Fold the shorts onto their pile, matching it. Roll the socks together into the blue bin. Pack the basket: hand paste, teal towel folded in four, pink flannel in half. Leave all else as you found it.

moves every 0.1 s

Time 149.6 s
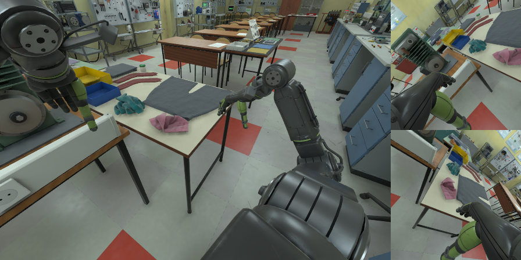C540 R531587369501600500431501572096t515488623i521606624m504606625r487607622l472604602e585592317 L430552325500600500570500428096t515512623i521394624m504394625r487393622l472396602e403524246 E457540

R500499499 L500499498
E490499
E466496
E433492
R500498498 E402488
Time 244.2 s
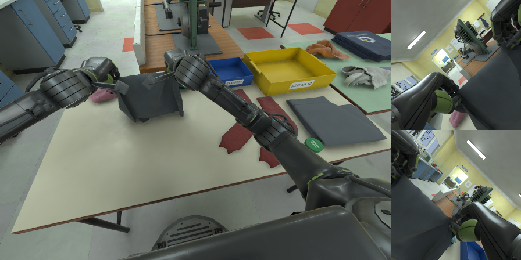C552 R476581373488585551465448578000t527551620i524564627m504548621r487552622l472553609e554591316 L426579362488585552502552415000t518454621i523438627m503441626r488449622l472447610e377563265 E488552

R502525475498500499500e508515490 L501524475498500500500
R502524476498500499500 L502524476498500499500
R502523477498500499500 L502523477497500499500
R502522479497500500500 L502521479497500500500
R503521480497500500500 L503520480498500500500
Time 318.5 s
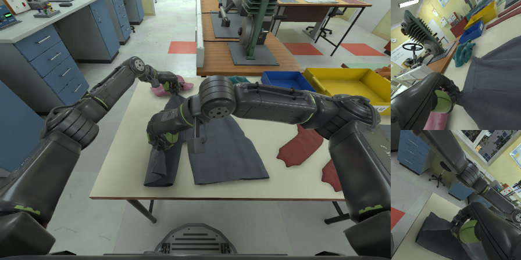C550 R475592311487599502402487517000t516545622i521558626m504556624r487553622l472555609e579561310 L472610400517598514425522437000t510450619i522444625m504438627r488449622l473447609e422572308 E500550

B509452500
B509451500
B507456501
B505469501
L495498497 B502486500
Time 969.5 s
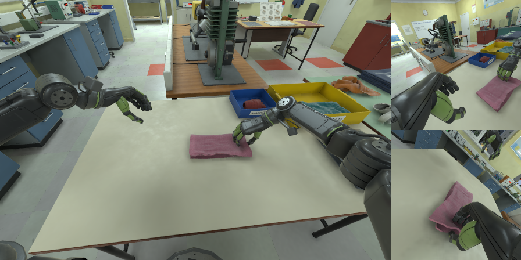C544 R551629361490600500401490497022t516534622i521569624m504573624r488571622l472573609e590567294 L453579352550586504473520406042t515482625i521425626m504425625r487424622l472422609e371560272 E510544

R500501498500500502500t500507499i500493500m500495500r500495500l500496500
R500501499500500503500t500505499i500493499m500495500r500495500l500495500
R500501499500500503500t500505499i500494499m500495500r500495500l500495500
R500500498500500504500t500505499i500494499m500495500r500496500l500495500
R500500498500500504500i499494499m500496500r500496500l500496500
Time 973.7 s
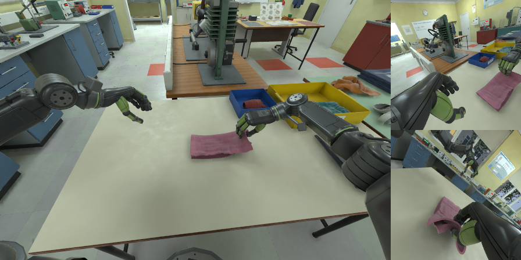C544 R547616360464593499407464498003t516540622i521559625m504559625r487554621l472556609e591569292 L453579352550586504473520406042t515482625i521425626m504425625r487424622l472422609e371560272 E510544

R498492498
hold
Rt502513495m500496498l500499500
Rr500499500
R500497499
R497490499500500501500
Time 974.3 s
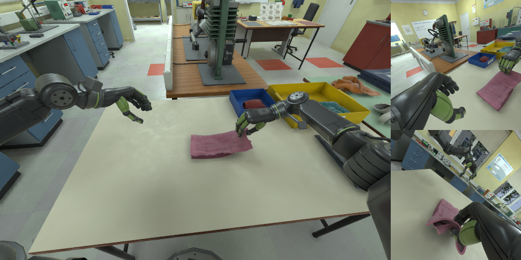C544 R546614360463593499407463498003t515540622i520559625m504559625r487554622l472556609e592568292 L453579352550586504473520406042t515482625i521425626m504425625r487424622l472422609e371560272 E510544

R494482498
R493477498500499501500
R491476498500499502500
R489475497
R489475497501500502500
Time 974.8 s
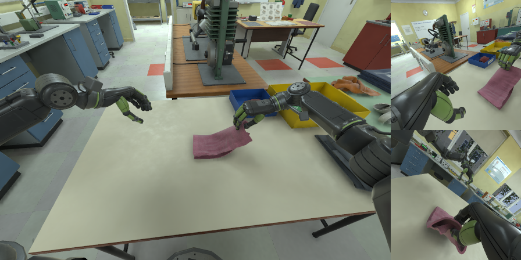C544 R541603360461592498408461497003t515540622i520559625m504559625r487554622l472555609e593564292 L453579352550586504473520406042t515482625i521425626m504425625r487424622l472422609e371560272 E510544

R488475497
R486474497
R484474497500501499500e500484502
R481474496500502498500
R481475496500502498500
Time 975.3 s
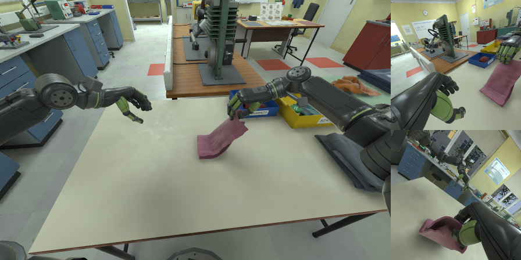C544 R532589359461592499408461498003t515540622i520559625m504559625r487554622l472555609e594558292 L453579352550586504473520406042t515482625i521425626m504425625r487424622l472422609e371560272 E510544

R481475496500501498500
R482473496500501497500
R484471496500502497500
R488468495500505496500
R492466495500507496500e501473498
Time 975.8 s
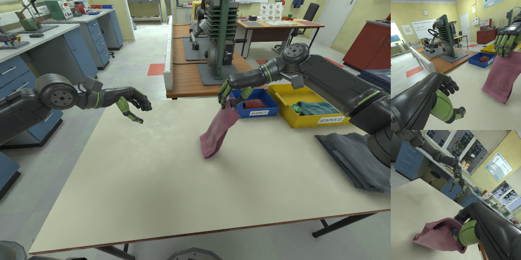C544 R523575357467594501406467503003t515540622i520559625m504558625r487554622l472555609e593549293 L453579352550586504473520406042t515482625i521425626m504425625r487424622l472422609e371560272 E510544

R496467496500508496500e502474496
R500469497500509496500e502479496
R508473499501509497500e505482494
R517476500501509498500e510485489
R526478501502510499500e514487487
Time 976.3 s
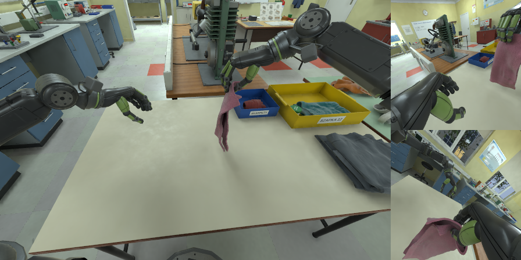C544 R526559357474596506405473518003t515540623i520558625m504558625r487554622l472555609e596537289 L453579352550586504473520406042t515482625i521425626m504425625r487424622l472422609e371560272 E510544

R532479501502510499500
R535482501501509498500
R534485502501509498500
R533487503501509498500
R531489502501508499500t503514495
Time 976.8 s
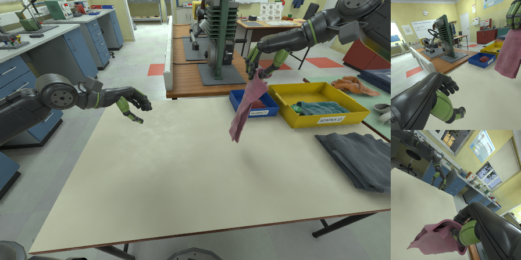C544 R543551360479597513409475534003t514540623i520558625m504558625r487554622l472555609e603533282 L453579352550586504473520406042t515482625i521425626m504425625r487424622l472422609e371560272 E510544

R530490502501508499500e509494489
R529491502501508499500e508494490
R528492502501507500500i500490497m500495499e507497491
R528493502501506500500
R527494502501506499500r500499500
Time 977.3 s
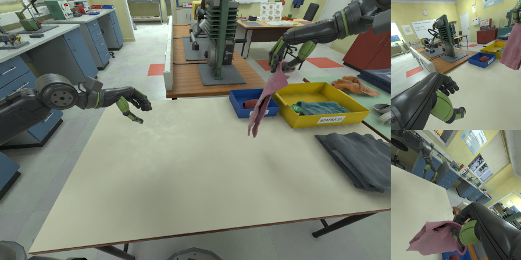C544 R559546362481597517415475546003t514540623i521558625m504558625r487554622l472555609e607531277 L453579352550586504473520406042t515482625i521425626m504425625r487424622l472422609e371560272 E510544

R527494502501507499500t503515494m501495498l500499500
R526495502501506499500
R526496502501506500500r500499500
R524497502501506500500
R522498502500505500500
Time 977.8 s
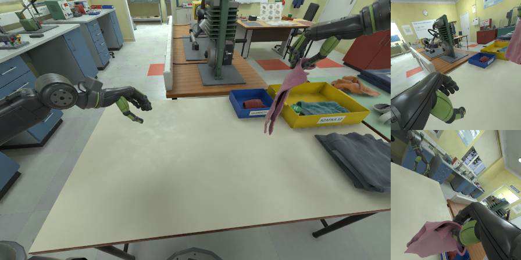C544 R573545364484597521420475555003t513540623i521557625m504558625r487553622l472555609e610531274 L453579352550586504473520406042t515482625i521425626m504425625r487424622l472422609e371560272 E510544

R514499501500503499500
Re500497498
hold
hold
Ri499490497
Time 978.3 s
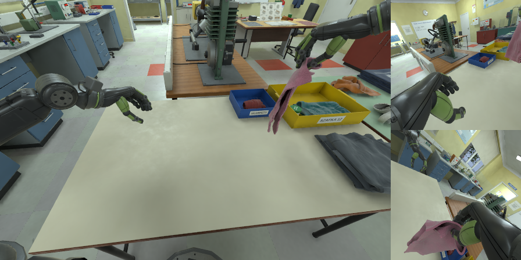C544 R576545364486597521422476557003t513540623i521557625m504558625r487553622l472555609e610531274 L453579352550586504473520406042t515482625i521425626m504425625r487424622l472422609e371560272 E510544

hold
hold
Rt504516494i500490496m500495498r500499500l500499500
hold
hold
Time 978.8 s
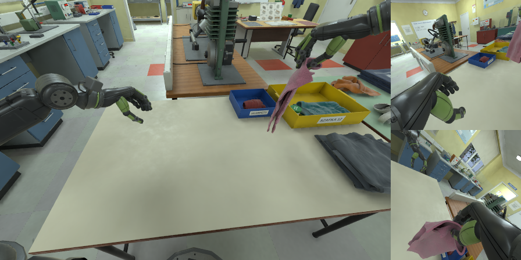C544 R576545364486597521422476557003t514539623i521557625m504558625r487552622l472554609e610531274 L453579352550586504473520406042t515482625i521425626m504425625r487424622l472422609e371560272 E510544

hold
hold
hold
hold
R500498499500500501500
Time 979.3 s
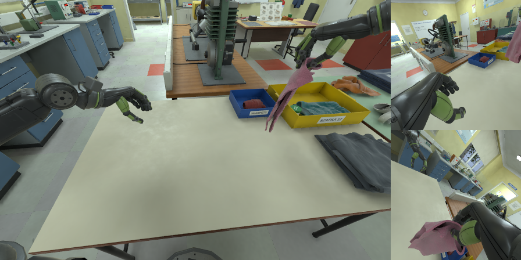C544 R576545364486597521422476557003t514540623i521557625m504558625r487552622l472554609e610531274 L453579352550586504473520406042t515482625i521425626m504425625r487424622l472422609e371560272 E510544

hold
hold
hold
hold
hold
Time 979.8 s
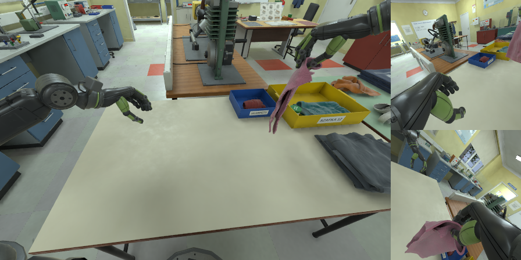C544 R576545364485597521422475557003t514540623i521557625m504558625r487552622l472554609e610531274 L453579352550586504473520406042t515482625i521425626m504425625r487424622l472422609e371560272 E510544

hold
hold
hold
hold
hold
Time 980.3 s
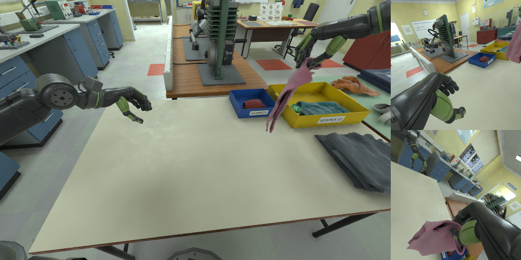C544 R576545364485597521422475557003t514540623i521557625m504558625r487552622l472554609e610531274 L453579352550586504473520406042t515482625i521425626m504425625r487424622l472422609e371560272 E510544

hold
hold
hold
hold
hold
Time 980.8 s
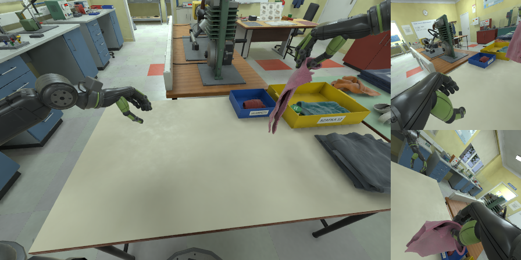C544 R576545364485597521422475557003t514540623i521557625m504558625r487552622l472554609e610531274 L453579352550586504473520406042t515482625i521425626m504425625r487424622l472422609e371560272 E510544

hold
hold
hold
hold
hold
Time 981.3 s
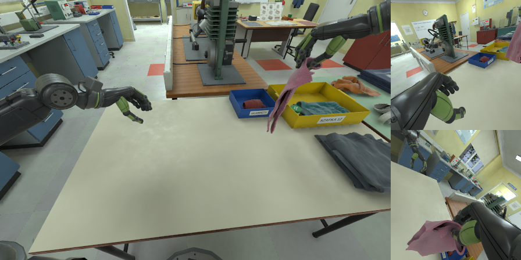C544 R576545364485597521422475557003t514540623i521557625m504558625r487552622l472554609e610531274 L453579352550586504473520406042t515482625i521425626m504425625r487424622l472422609e371560272 E510544

hold
hold
hold
hold
hold
hold
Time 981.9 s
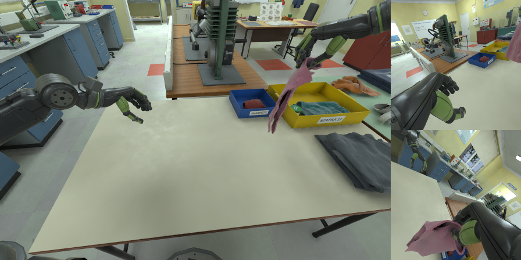C544 R576545364485597521422475557003t514540623i521557625m504558625r487552622l472554609e610531274 L453579352550586504473520406042t515482625i521425626m504425625r487424622l472422609e371560272 E510544

hold
hold
hold
hold
B500499501
B500494503
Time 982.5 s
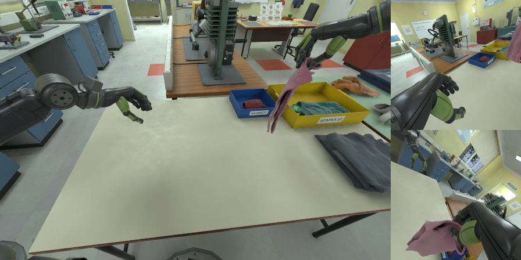C544 R576545364485597521422475557003t514540623i521557625m504558625r487552622l472554609e610531274 L453579352550586504473520406042t515482625i521425626m504425625r487424622l472422609e371560272 E510544

B499488506
B498482510
B498475514
B498469517
B497464520
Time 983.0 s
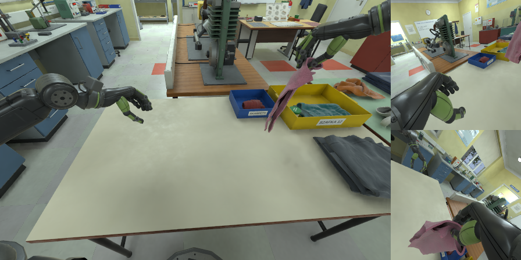C544 R577544364485597521422476557003t514540623i521557625m504558625r487552622l472554609e611531274 L453579352550586504473520406042t515482625i521425626m504425625r487424622l472422609e371561273 E510544

B497459523
B497454526
B496450529
B496445531
B496441533
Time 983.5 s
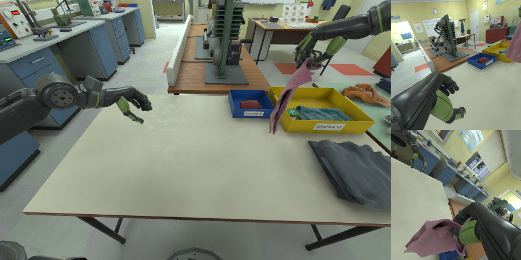C544 R577545364485597521422476557003t514540623i521557626m504558625r487552622l472554609e611531274 L453579352550586504473520406042t515482625i521425626m504425625r487424622l472422609e371561272 E510544

B496438534
B496435537
B497433538
B496431539
B496429540
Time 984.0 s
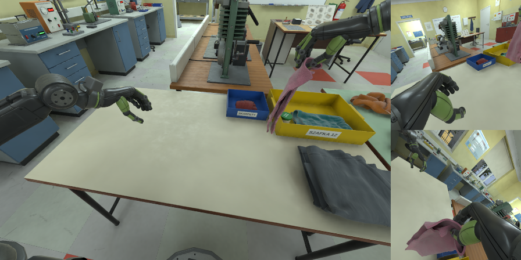C544 R576545365485597521422476557003t515540623i522557626m504558625r487552622l472554609e611531274 L453579352550586504473520406042t515482625i521425626m504425625r487424622l472422609e371561272 E510544

B496430540
R501499498 B496429539
B496429539
B496431539
B496433538
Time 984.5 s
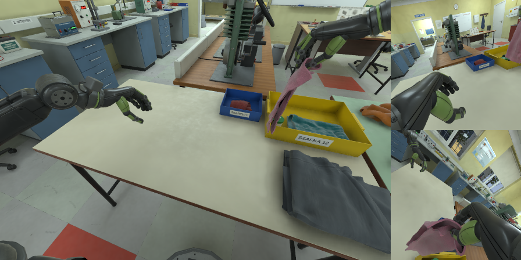C544 R576545364485597521422475557003t515540623i522558626m504558625r487552622l472554609e610531274 L452579352550586504473520406042t515482625i521425626m504425625r487424622l472422609e370561273 E510544

B496434537
B496437536
B496439534
Rm500495498 B496443532
B497447530
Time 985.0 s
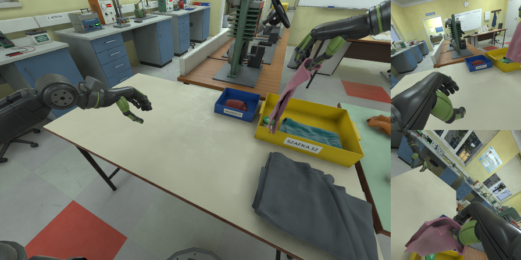C544 R576545364485597521422475557003t516540623i522558626m504558625r487552622l472554609e610531274 L453579352550586504473520406042t515482625i521425626m504425625r487424622l472422609e371561273 E510544

B497452527
B497457524
B497463521
B498468518
B498473515
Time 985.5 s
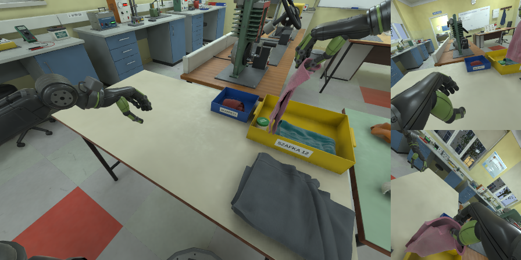C544 R576545364485597521422475557002t516540623i522558626m504557625r487552622l472554609e610531274 L452579352550586504473520406042t515482625i521425626m504425625r487424622l472422609e370560273 E510544

B498479512
B498486508
B499492504
hold
hold
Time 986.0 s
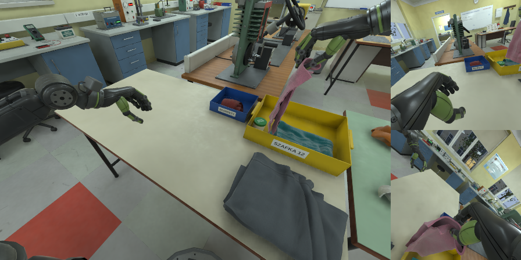C544 R576545364485597521422475557002t516540623i522558626m504557625r487552622l472554609e610531274 L452579352550586504473520406042t515482625i521425626m504425625r487424622l472422609e370560273 E510544

hold
hold
hold
hold
hold
